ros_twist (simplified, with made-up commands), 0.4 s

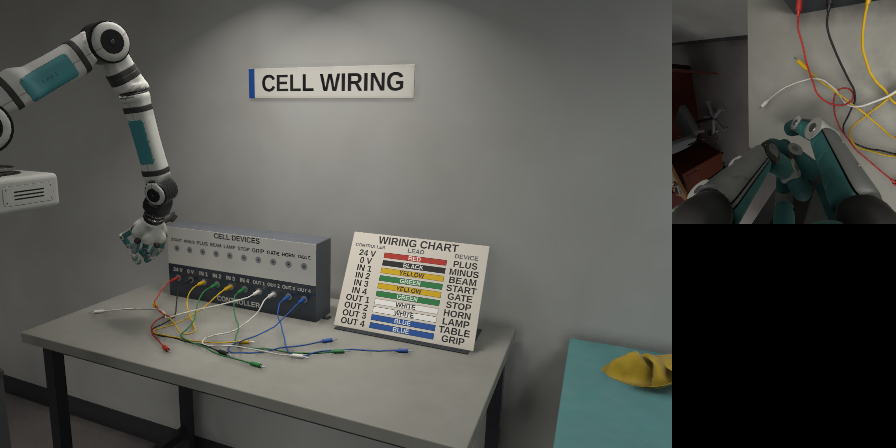R 490 -28 199, 13 48 -87, -75 -52 -40, 21, tips 0 29 98, 13 -4 147, -7 -11 122, -8 11 147, -26 -8 109. Base. Camera -724 -1243 643, 89 42 -20, 43 -90 1

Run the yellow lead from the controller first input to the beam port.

twist: {linear: {x: 0.016, y: 0.119, z: -0.113}, angular: {x: 0.23, y: -0.02, z: 0.91}}
gripper: {position: 0.022}
thumb: {thumb_x: 0.000, thumb_y: 0.000, thumb_z: 0.000}
index: {index_x: 0.000, index_y: 0.000, index_z: 0.000}
middle: {middle_x: 0.000, middle_y: 0.000, middle_z: 0.000}
ring: {ring_x: 0.000, ring_y: 0.000, ring_z: 0.000}
little: {little_x: 0.000, little_y: 0.000, little_z: 0.000}
cmd_vel: {linear: {x: 0.000, y: 0.000}, angular: {z: 0.000}}
